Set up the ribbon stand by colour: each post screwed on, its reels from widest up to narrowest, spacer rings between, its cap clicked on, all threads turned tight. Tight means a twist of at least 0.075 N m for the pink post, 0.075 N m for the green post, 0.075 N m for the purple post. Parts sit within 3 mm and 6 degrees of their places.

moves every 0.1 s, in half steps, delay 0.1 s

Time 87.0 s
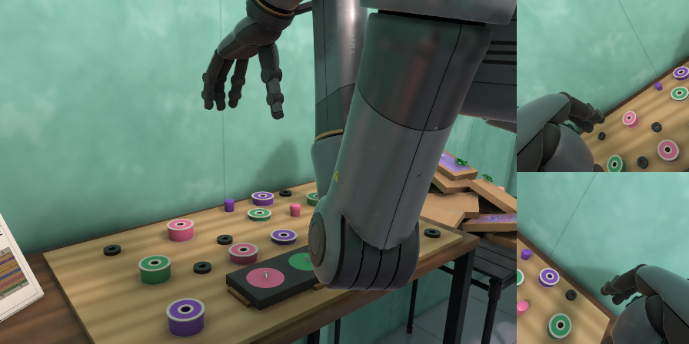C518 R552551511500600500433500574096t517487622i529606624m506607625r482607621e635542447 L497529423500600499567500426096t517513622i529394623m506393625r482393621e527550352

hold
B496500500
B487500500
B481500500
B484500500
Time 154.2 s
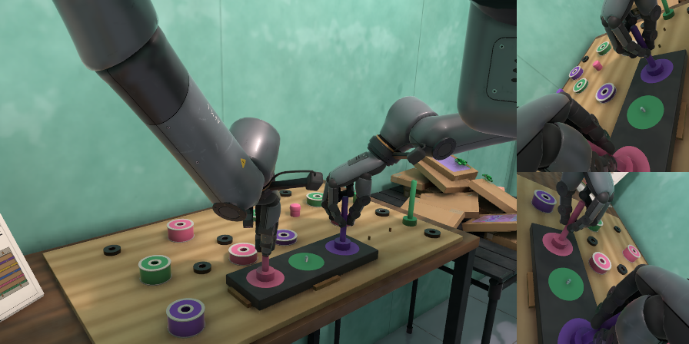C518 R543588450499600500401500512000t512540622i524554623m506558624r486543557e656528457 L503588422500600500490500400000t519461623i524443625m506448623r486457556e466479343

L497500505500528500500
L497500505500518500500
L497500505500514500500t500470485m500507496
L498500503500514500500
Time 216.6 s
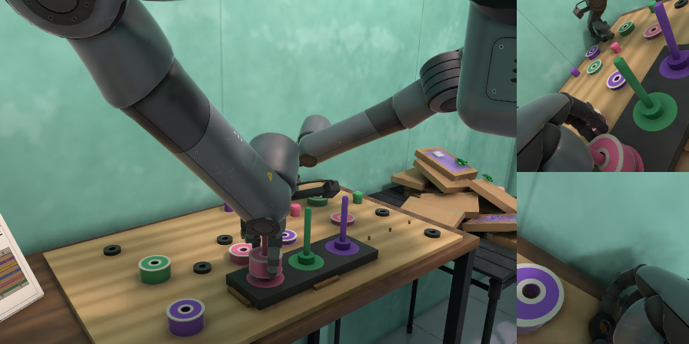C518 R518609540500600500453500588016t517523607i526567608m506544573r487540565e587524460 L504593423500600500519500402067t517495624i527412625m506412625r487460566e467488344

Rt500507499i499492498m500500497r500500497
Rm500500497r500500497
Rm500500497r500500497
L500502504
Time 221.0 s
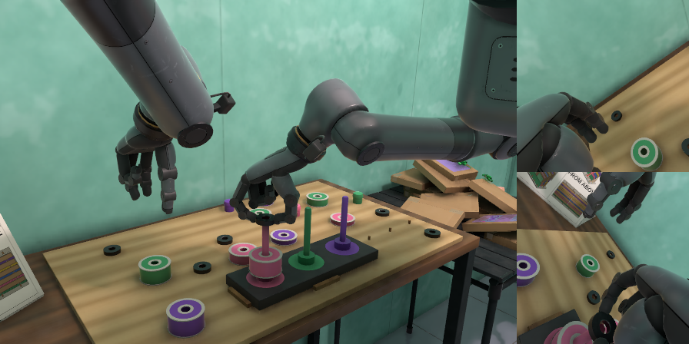C518 R504578423501600500408501538015t517524608i526567609m506545563r486543557e609542449 L458564418500600500568500426067t517495624i527412625m506412625r487460566e469465325

R500526500
R500536500
R501544498
R503550499
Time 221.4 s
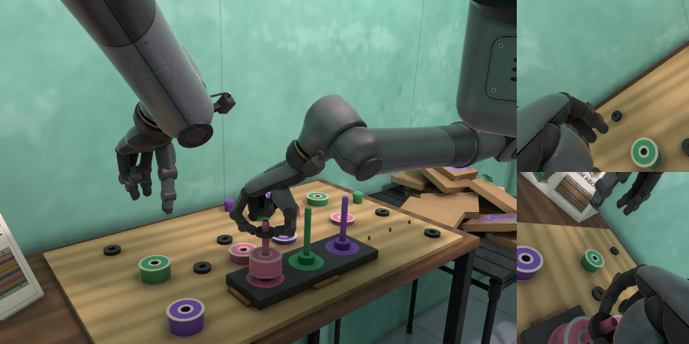C518 R504584423501600500408501539015t517524608i526567609m506545563r486543557e610543448 L459564418500600500568500426067t517495624i527412625m506412625r487460566e469465325

R501544498
R500530500t502505499i500493497e500500500
R500514500t501502500i500497499
Rt500499500i500501500
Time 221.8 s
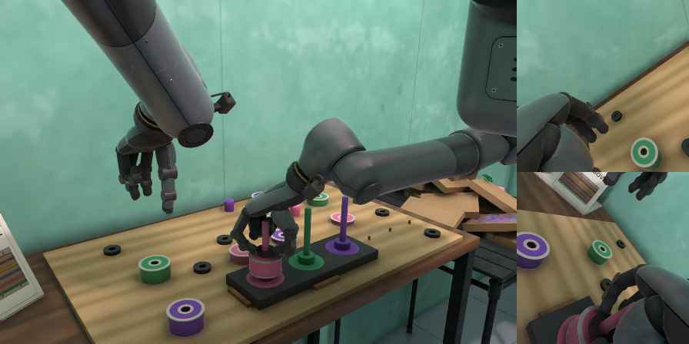C518 R504592423501600500408501539015t517524608i526567609m506545563r486543557e611544446 L459564418500600500568500426067t517495624i527412625m506412625r487460566e469465325

hold
Rt500498500i500501500
Rt500497500i500502500
Rt500495500i501505500
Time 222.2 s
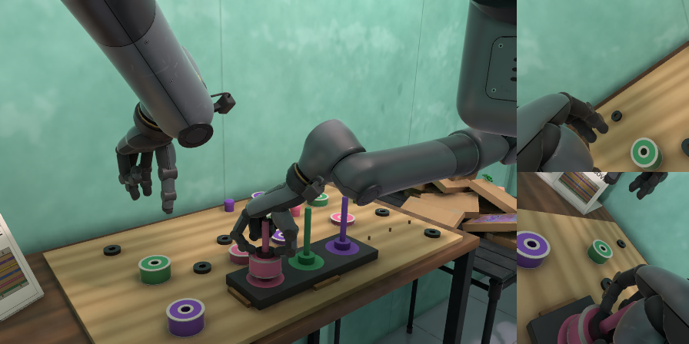C518 R504592423501600500408501539018t517522608i526569609m506545563r486543557e611544447 L459564418500600500568500426067t517495624i527412625m506412625r487460566e469465325

Rt500493500i501508500m500500502r500499504
Rt500496500i501508500m500499509r500497506
R498498499m500499508r500498507
R498480499i500503500m500500511r500499505 L507514488
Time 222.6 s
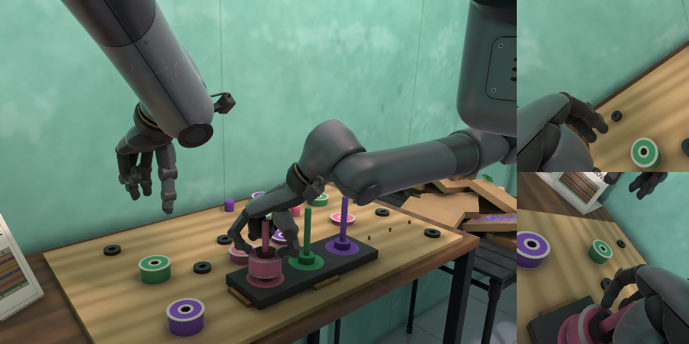C518 R504592423501600500408501539028t517516608i527577609m506544568r487541561e611544447 L459564418500600500568500426067t517495624i527412625m506412625r487460566e469465325

R500456500t500501500i500500499r500500504 L516532472
R502424501i500498500m500501508 L530556452
R504400505501502498500i500497500m500500502 L540574435
R527412529501506498500m500500498e510486527 L544582428
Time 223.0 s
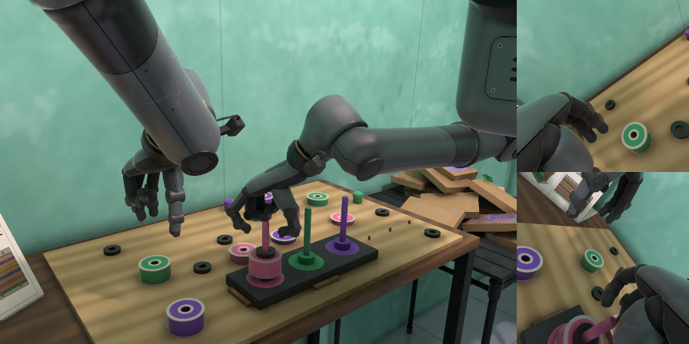C518 R504580424500600500408500539027t517517608i527577609m506544578r487540566e611543448 L463573410500600500568500426067t517495624i527412625m506411625r487460566e469469323

R554440559500510500500m500499496e547486534 L544580431
R573474581500514500500e577488531 L539566444500498500500
R580500590500516500500e591486522 L529546461
R581512593501518498500e595482515 L515526478500500500500
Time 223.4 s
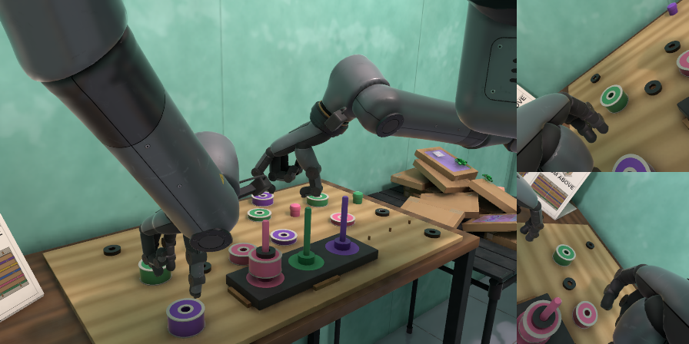C518 R516569437500600500411500546026t517517608i527575609m506544575r487540566e619540454 L472589396500600500568500427067t517495624i527412625m506412625r487460566e469478317

R580512590501518498500e592478512
R578512589500520500500e590474508
R578514589500522500500e586470503
R580512590501522498500
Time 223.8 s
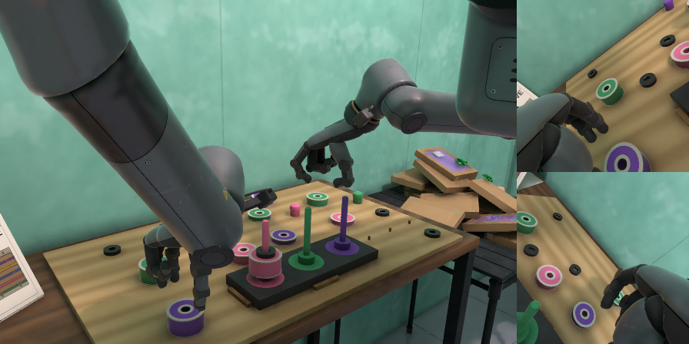C518 R534572457500600500419500559026t517517608i527575609m506543575r487540566e640536457 L473591395500600500568500427067t517495624i527412625m506412625r487460566e469480317

R580510590501522498500
R579508587500522500500
R579506587500522500500
R578510589501520498500e558452496
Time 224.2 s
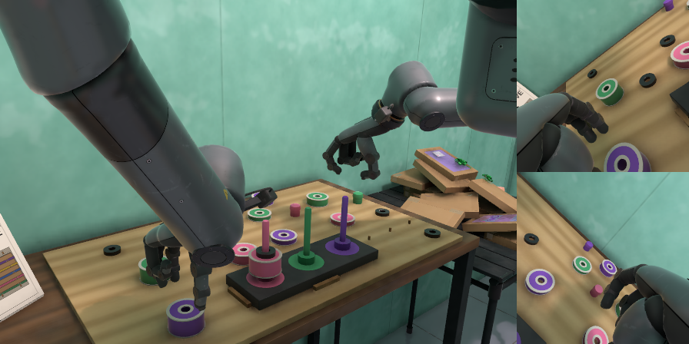C518 R551574476500600499430501571026t517517608i527575609m506543575r487540566e657528456 L473591395500600500568500427067t517495624i527412625m506411625r487460566e469480317

R576516588503520499500e550454497
R572534583503518499500e539470488
R565558575500516500500
R558576563500514500500
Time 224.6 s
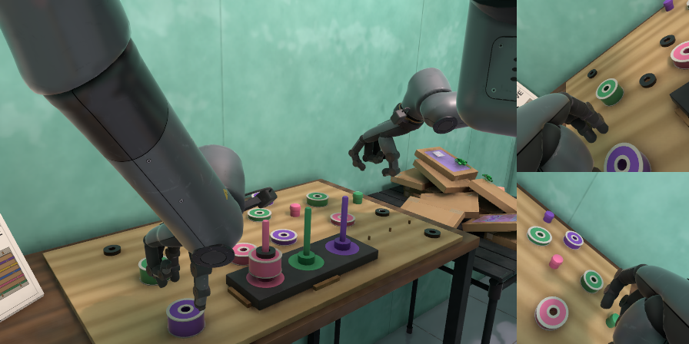C518 R567580495501600500441501581026t517517608i527575609m506543575r487540566e668519454 L473591395500600500568500427067t517495624i527412625m506412625r487460566e469480317

R548586553500512500500
R535576539501508498500
R526556527501504498500
R514530515
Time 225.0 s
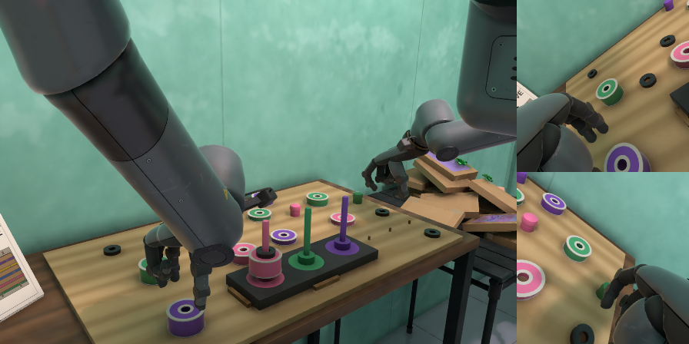C518 R577597506501600499447501585026t517517608i527575609m506543575r487540566e669522450 L473591395500600500568500427067t517495624i527412625m506412625r487460566e469480317

L501500498
hold
hold
hold
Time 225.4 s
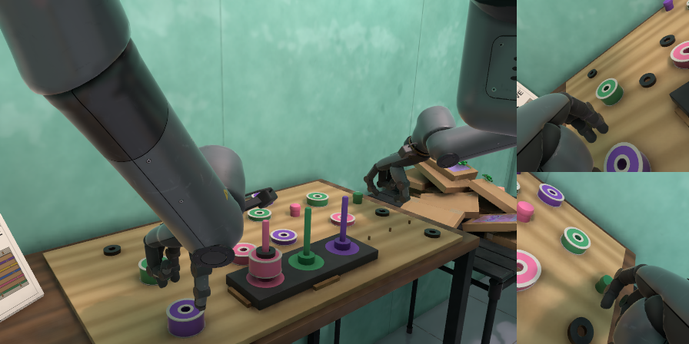C518 R578599507501600500447501585026t517517608i527575609m506543575r487540566e668523450 L473591395500600500568500427067t517495624i527412625m506411625r487460566e469480317

hold
L500514504
L501528510t500497500i500503500m500503500
L502540508t500495500i500505500m500505500e493526528
L501542505m500505500
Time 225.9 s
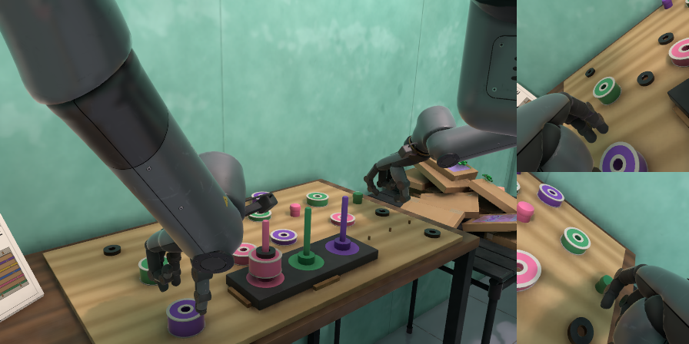C518 R578599507501600500447501585026t517517608i527575609m506543575r487540566e668523450 L473594396500600500568500427066t517495624i527412625m506412625r487460566e469482319

L501534503t500495500i500505500m500505500
L500522500t500496500i500505500m500505500
R501500498 L500512500t500496500i500505500m500505500
Lt500501500i500505500m500505500
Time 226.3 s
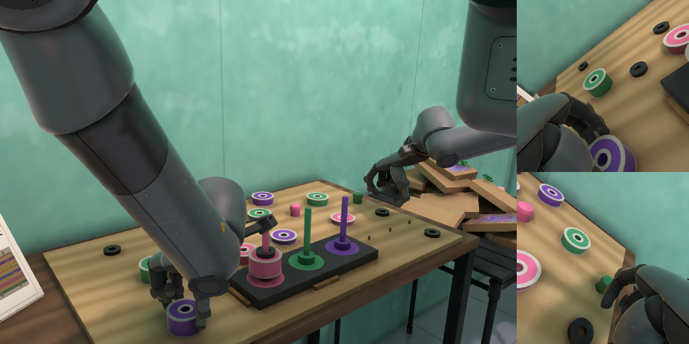C518 R578599507501600500447501585026t517517608i527575609m506543575r487540566e669523450 L473602396500600500568500427054t517489624i527418625m506418625r487460566e468487323

Li500505500m500500499
Lt500495500i500501500m500502499
Lt501488499i500502499m500503499r500500498
L499500497t501483498i500504499m500506499r500500497
